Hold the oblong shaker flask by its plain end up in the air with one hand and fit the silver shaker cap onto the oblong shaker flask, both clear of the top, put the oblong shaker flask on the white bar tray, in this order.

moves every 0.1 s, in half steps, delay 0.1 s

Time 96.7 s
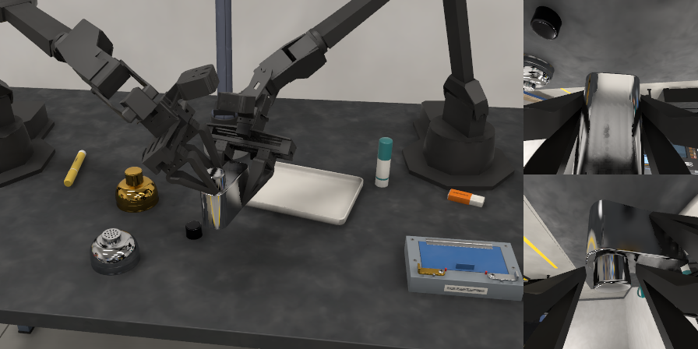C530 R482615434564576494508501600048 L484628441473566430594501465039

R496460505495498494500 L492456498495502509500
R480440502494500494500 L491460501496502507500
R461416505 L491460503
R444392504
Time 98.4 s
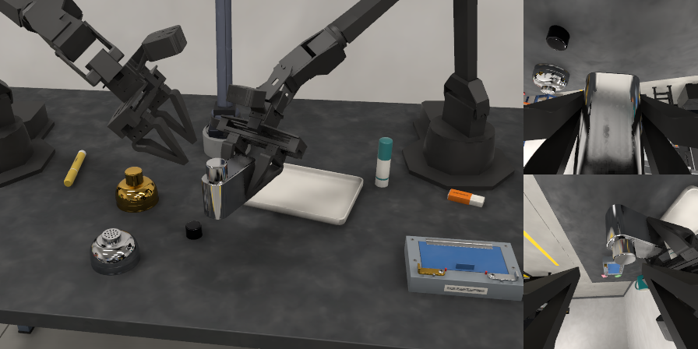C530 R472602434565576494508502600060 L486627444459566436585501447039

L521476527491550508500
L524478530492548506500
L525478533494548505500
L527480534495546503500
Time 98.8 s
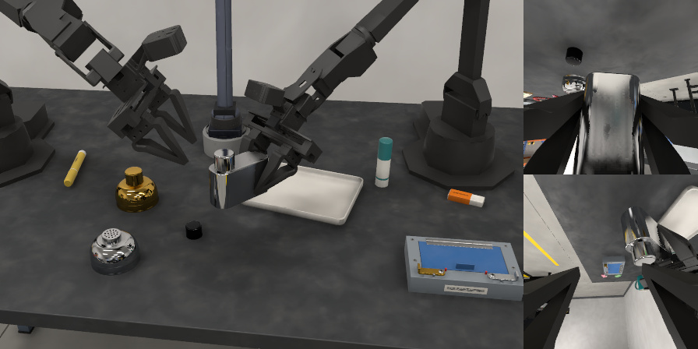C530 R472602434565576494508502600060 L490628449441564450565500424039

L527480534495544503500
L528482532495542503500
L526480531496542505500
L521478527496544505500
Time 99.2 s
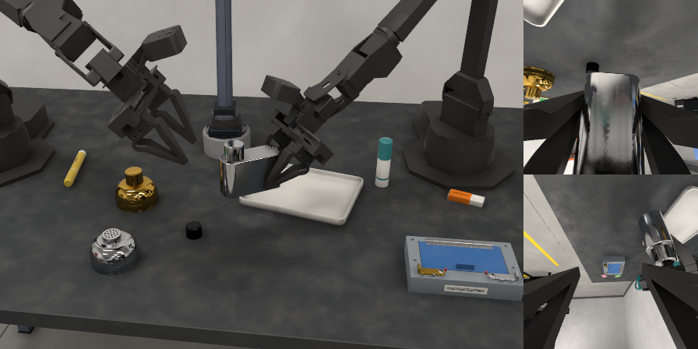C530 R472602434565576494508502600060 L495629455432564465545498411039

L516474524496544505500
L516474524497546503500
L520480525496548499500
L525486529497550497500
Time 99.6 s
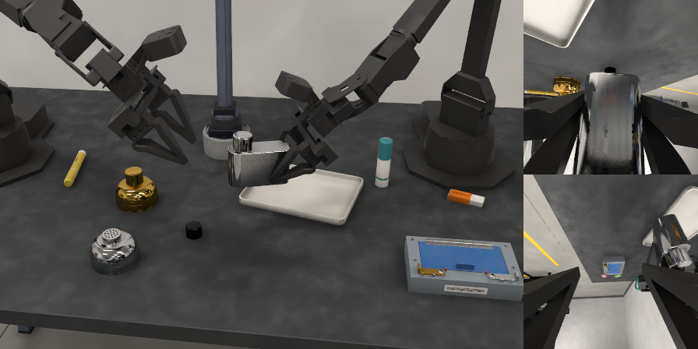C530 R472602434565576494508502600060 L497628458426564480525499403039

L528492532497550497500
L528492530496552499500
L527496529498552499500
L527500527498550499500
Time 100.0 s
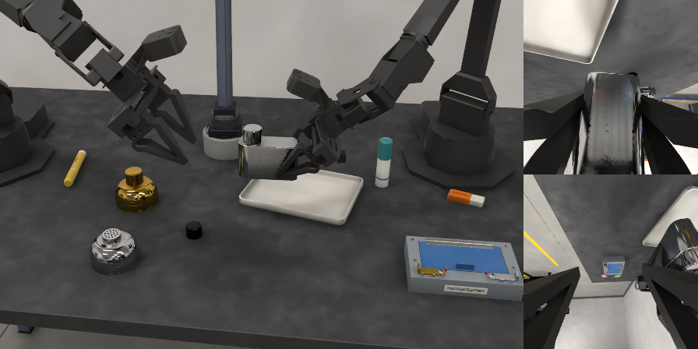C530 R472602434565576494508502600060 L502630464426567500497498400039

L525504527500548500500
L524506524497548501500
L524506524499544502500
L524510524499536502500
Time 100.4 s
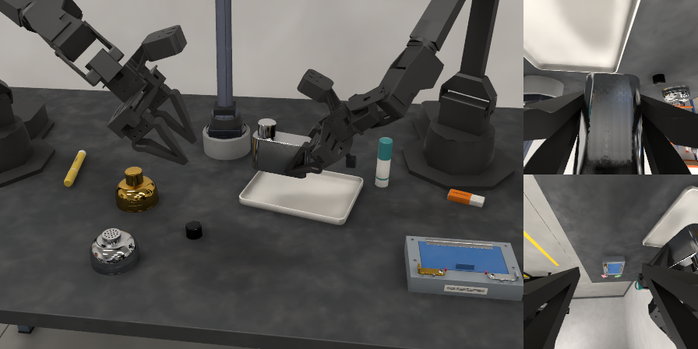C530 R472602434565576494508502600060 L507632469430568521470498405039

L525514527500526500500
L526518525
L526522525
L523528522502502501500
